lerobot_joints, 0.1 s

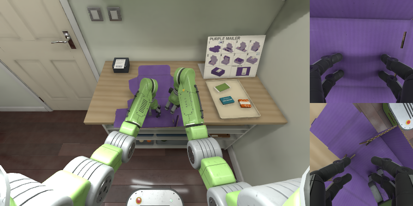R joints -9 8 46 60 131 138 -3, 568 -107 105, 9 7 -99, -78 63 -2, 37, tips 18 -27 146, 18 26 146, -18 27 146, -18 -28 147. L joints -19 28 11 60 137 123 68, 577 30 17, 1 -1 -100, -4 100 -1, 71, tips 19 43 147, 18 -43 146, -18 -43 146, -18 43 146. Torso joints 739. Base. Head 0 53. Camera 104 0 758, 60 0 -80, 0 -100 0
{"right_j1.pos": -8.8, "right_j2.pos": 7.5, "right_j3.pos": 45.7, "right_j4.pos": 60.1, "right_j5.pos": 131.1, "right_j6.pos": 138.0, "right_j7.pos": -3.4, "right_grip.pos": 29, "right_thumb_x.pos": 18.4, "right_thumb_y.pos": -26.8, "right_thumb_z.pos": 146.5, "right_index_x.pos": 18.4, "right_index_y.pos": 26.1, "right_index_z.pos": 146.4, "right_middle_x.pos": -18.4, "right_middle_y.pos": 27.1, "right_middle_z.pos": 146.4, "right_ring_x.pos": -18.4, "right_ring_y.pos": -27.7, "right_ring_z.pos": 146.5, "left_j1.pos": -18.5, "left_j2.pos": 28.4, "left_j3.pos": 11.4, "left_j4.pos": 60.2, "left_j5.pos": 137.3, "left_j6.pos": 123.4, "left_j7.pos": 67.8, "left_grip.pos": 56, "left_thumb_x.pos": 18.5, "left_thumb_y.pos": 43.3, "left_thumb_z.pos": 146.6, "left_index_x.pos": 18.4, "left_index_y.pos": -43.2, "left_index_z.pos": 146.3, "left_middle_x.pos": -18.4, "left_middle_y.pos": -42.6, "left_middle_z.pos": 146.5, "left_ring_x.pos": -18.4, "left_ring_y.pos": 42.8, "left_ring_z.pos": 146.1, "t1.pos": 738.7, "forward.pos": 0.0, "left.pos": 0.0, "turn_left.pos": 0.0, "pan.pos": 0.1, "tilt.pos": 52.9}

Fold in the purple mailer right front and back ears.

{"right_j1.pos": -9.2, "right_j2.pos": 9.5, "right_j3.pos": 43.9, "right_j4.pos": 60.1, "right_j5.pos": 128.0, "right_j6.pos": 140.1, "right_j7.pos": 8.5, "right_grip.pos": 31, "right_thumb_x.pos": 18.4, "right_thumb_y.pos": -27.5, "right_thumb_z.pos": 146.7, "right_index_x.pos": 18.4, "right_index_y.pos": 27.7, "right_index_z.pos": 146.8, "right_middle_x.pos": -18.4, "right_middle_y.pos": 28.6, "right_middle_z.pos": 146.6, "right_ring_x.pos": -18.4, "right_ring_y.pos": -28.1, "right_ring_z.pos": 146.1, "left_j1.pos": -18.7, "left_j2.pos": 28.7, "left_j3.pos": 10.3, "left_j4.pos": 59.3, "left_j5.pos": 138.0, "left_j6.pos": 121.5, "left_j7.pos": 68.8, "left_grip.pos": 61, "left_thumb_x.pos": 18.5, "left_thumb_y.pos": 43.1, "left_thumb_z.pos": 146.9, "left_index_x.pos": 18.4, "left_index_y.pos": -49.8, "left_index_z.pos": 147.4, "left_middle_x.pos": -18.4, "left_middle_y.pos": -42.9, "left_middle_z.pos": 146.7, "left_ring_x.pos": -18.4, "left_ring_y.pos": 43.2, "left_ring_z.pos": 146.9, "t1.pos": 738.0, "forward.pos": 0.0, "left.pos": 0.1, "turn_left.pos": 0.0, "pan.pos": 0.1, "tilt.pos": 52.9}
